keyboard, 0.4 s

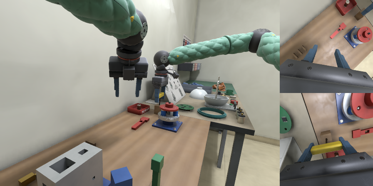R 116 196 767, 1 100 0, -48 0 -88, 79. L -38 107 483, -5 91 42, 99 0 12, 56. Camera 283, 1 22 98, 100 -4 0

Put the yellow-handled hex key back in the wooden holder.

R> z17
